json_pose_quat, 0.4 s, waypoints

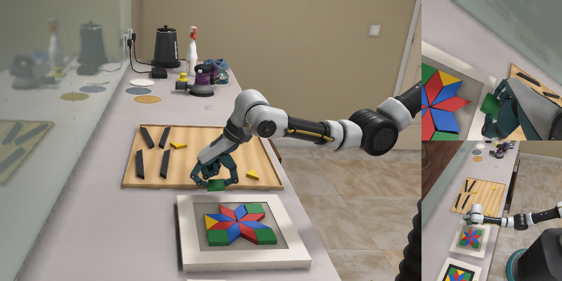R 635 -286 52, -16 7 -98, 90 -40 -17, 24, tips 17 20 107, 17 73 107, 6 45 63, -10 43 56, -22 42 51. Base. Camera 969 543 548, -32 -86 -38, -94 33 6
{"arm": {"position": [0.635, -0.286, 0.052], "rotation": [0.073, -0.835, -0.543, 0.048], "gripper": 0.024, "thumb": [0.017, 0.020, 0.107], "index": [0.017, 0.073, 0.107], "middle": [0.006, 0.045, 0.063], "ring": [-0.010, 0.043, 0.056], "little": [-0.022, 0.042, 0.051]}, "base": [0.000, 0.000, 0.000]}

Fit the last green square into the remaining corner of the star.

{"arm": {"position": [0.666, -0.238, 0.040], "rotation": [0.070, -0.778, -0.622, 0.054], "gripper": 0.009, "thumb": [0.017, 0.024, 0.106], "index": [0.017, 0.068, 0.106], "ring": [-0.010, 0.042, 0.057]}, "base": [0.000, -0.001, 0.000]}
